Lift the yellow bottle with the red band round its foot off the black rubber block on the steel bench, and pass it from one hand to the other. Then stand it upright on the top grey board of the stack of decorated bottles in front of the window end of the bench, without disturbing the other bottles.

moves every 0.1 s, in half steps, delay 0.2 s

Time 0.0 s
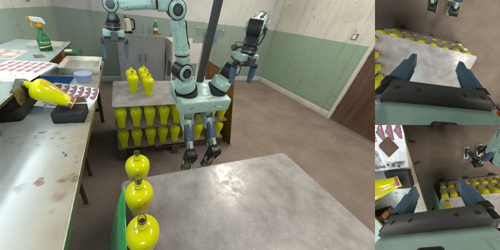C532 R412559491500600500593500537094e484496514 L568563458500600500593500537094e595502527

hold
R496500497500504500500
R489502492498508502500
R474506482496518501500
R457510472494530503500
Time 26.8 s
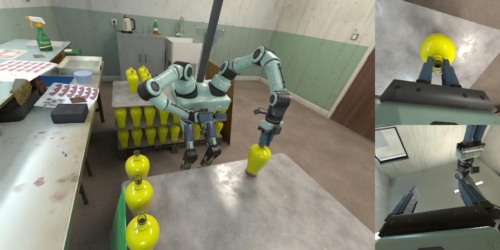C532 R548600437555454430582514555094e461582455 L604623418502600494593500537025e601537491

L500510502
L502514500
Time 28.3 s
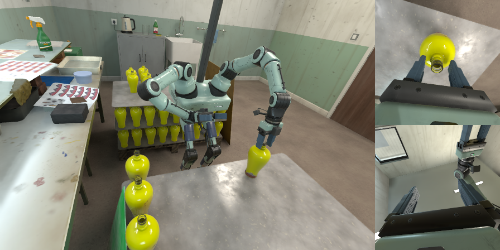C532 R548600437555454430582514555094e461582455 L604624418502600493593500537084e601537491

L497442508
L494414513
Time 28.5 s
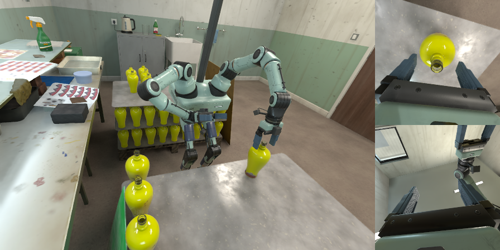C532 R548600437555454430582514555094e461582455 L604623418502600493593500537094e601536492

L491398521
L488398529
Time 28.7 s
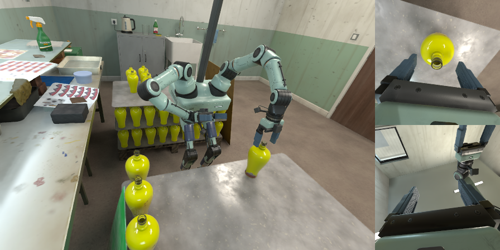C532 R548600437555454430582514555094e461582455 L604617419502600493593500537094e601533493

L488418529
L489440525
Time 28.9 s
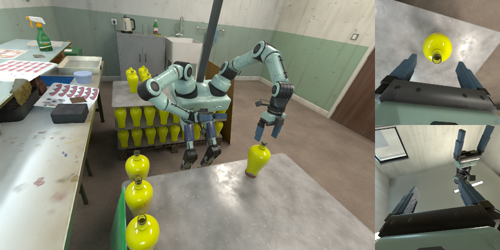C532 R548600437555454430582514555094e461582455 L603609421502600493593500537094e601529496

hold
L497484508
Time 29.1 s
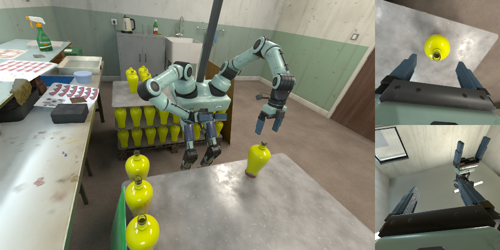C532 R548600437555454430582514555094e461582455 L602604423502600493593500537094e600525499

hold
hold
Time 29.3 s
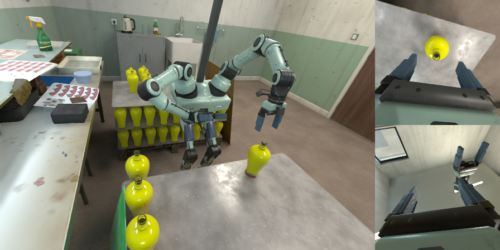C532 R548600437555454430582514555094e461582455 L602602424502600493593500537094e600524500

hold
hold
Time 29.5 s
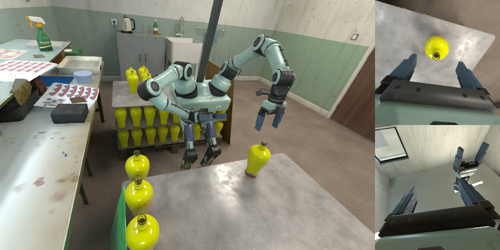C532 R548600437555454430582514555094e461582455 L602602424502600493593500537094e600524500

hold
L500502500
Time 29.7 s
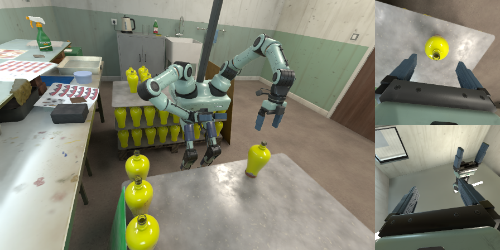C532 R548600437555454430582514555094e461582455 L602602424502600493593500537094e600524500

hold
hold
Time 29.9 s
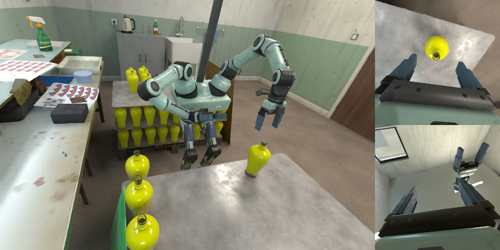C532 R548600437555454430582514555094e461582455 L602602424502600493593500537094e600524500

hold
hold
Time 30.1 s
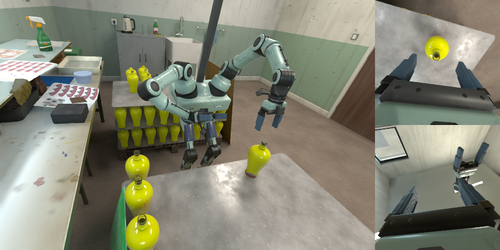C532 R548600437555454430582514555094e461582455 L602602424502600493593500537094e600524500

done
